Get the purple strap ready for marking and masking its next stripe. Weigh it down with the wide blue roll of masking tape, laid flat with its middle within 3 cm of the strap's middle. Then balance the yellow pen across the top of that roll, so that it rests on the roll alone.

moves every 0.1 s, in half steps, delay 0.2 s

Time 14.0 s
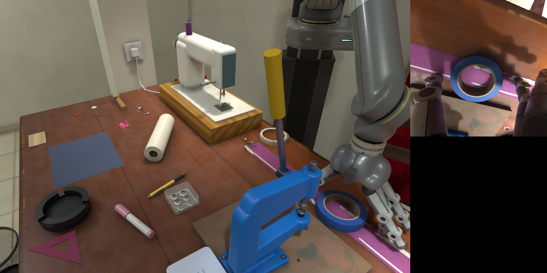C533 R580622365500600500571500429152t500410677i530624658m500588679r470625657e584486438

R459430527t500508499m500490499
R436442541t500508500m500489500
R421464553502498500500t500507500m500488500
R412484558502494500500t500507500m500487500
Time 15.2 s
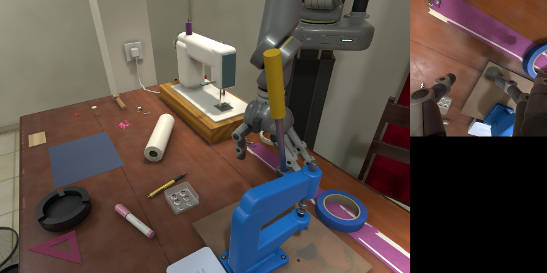C533 R528606391500600500581500442080t500439676i530623659m500542672r470625657e556472459

R394500520498488502500t500510499m500489493
R394500520500488502500t500512493m500492498
R394500520500490500500t500512488m500495499
R396504520500492500500t500513484m500497500
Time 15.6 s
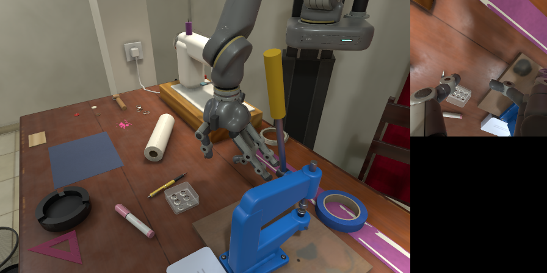C533 R505606396500600500587500450054t500451674i530623659m500529660r470625657e545479464

R398510521t500512487
R413522518500498502500t500509492m500499500
R433538514t500507497
R458544507t500502502
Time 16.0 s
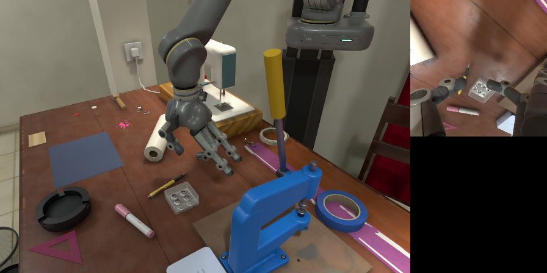C533 R483609400501600501589500454036t500467658i530623659m500526660r470625657e536490467

R478542504t500498504i500499500m500492497r500498502
R492528501t500502501i500502498m500500499r500499500
R498512500t500503499i500503497m500501500
Rr500501499
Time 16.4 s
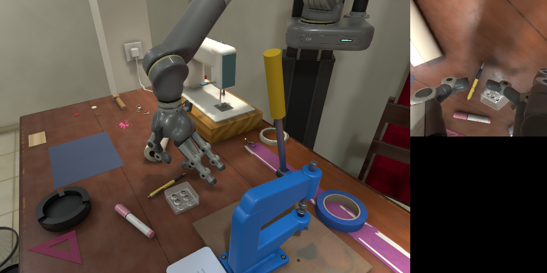C533 R477617401500600501589500454031t500468660i530620661m500522659r470624658e533500466

Rr500505496
Rr500505496
R502514498i500504496
R502534498500496500500
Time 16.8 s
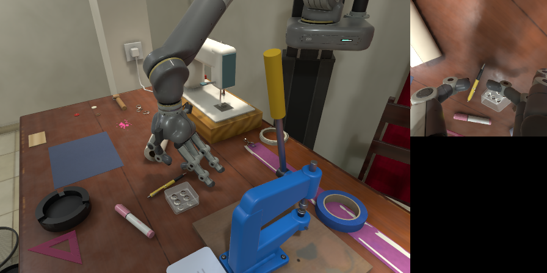C533 R477618401500600500589500454031t500471658i530622660m500526660r470624658e533500466

R500544498
R498542498498498500500
R500532498i500505496
R500524500
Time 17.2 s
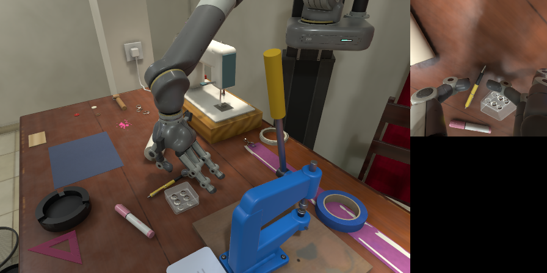C533 R476626401500600500589500455031t500471658i530622660m500526660r470623658e532506465

R500514500i500503497
hold
hold
Rt500505500m500495500
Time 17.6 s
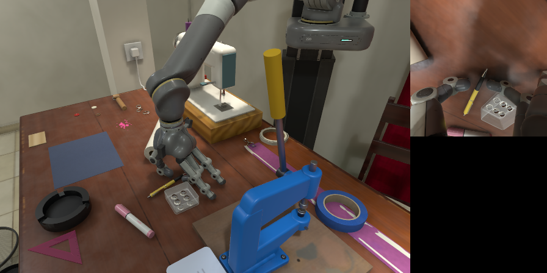C533 R477629401500600500590500455031t500472658i530625656m500526660r470623658e532509465

hold
hold
Rt500503500m500495500
Rt500503500m500496500
Rm500496500
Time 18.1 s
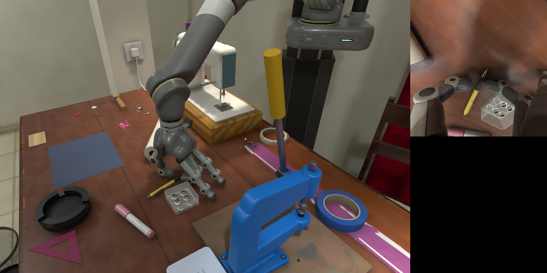C533 R476629401500600500590500455022t500476658i530625656m500521660r470623658e532509465

Rt500503500m500495500
Rt500504500
Rt500504500m500496500
Rt500504500m500496500
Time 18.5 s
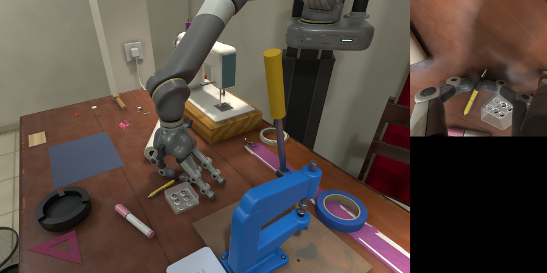C533 R477629401500600500590500455015t500478658i530625656m500516660r470623658e532509465

Rt500504500m500496500
Rt500504500m500496500
Rt500504500m500495500
Rt500500499i500499501m500499499r500501499
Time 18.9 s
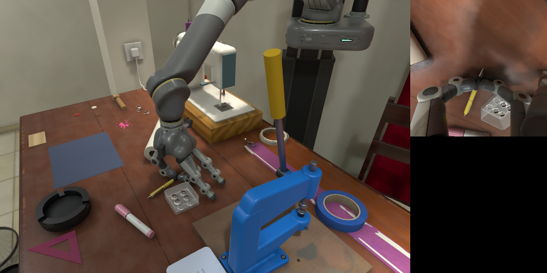C533 R477629401500600500590500455006t500482658i530625656m500512660r470623658e532509465

Rt500501499i500494505m500496498r500498501
Rt500501498i500493506m500496497r500494505
R500502500t500503499i500493506m500495498r500493506
Ri500492506r500494505
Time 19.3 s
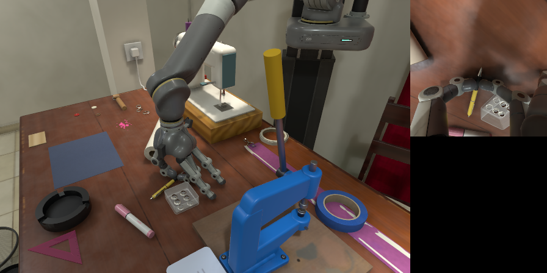C533 R477629401500600500590500455004t500483657i530622659m500510660r470621661e532509465

R498500502i500492506r500494505
R498492502502500502500t500503499i500492506r500494505
R498482502i500492506r500494504
R500472500t500503499i500492505
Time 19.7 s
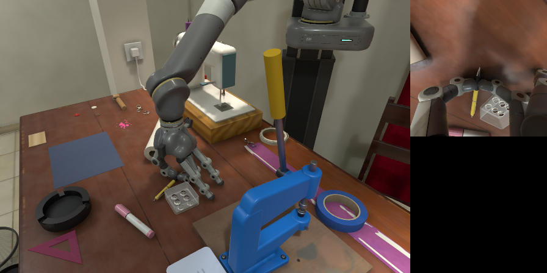C533 R477629400501600499590499455002t500484657i530616664m500509659r470616664e532508465

R500464500i500493505m500496498
R500462500
R500468500i500495503
R500482500i500499500
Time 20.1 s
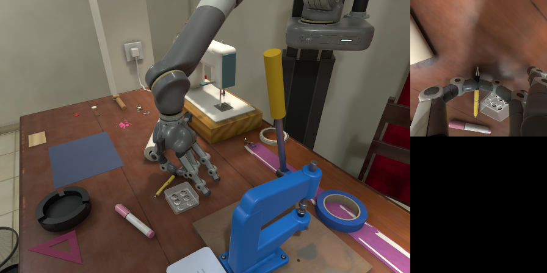C533 R477623401500600500590500456002t500484658i530607670m500509660r470606672e532502466

hold
Ri500499500
Ri500497502
R502496500
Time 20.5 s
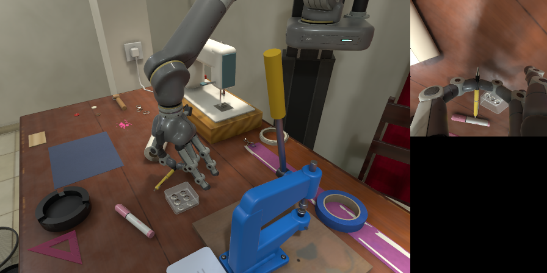C533 R477619401500600500590500456002t500484658i530604672m500509660r470605672e533501466

R514478498i500497502
R532458498i500499500
R560450497500498500500
R584456497500496500500
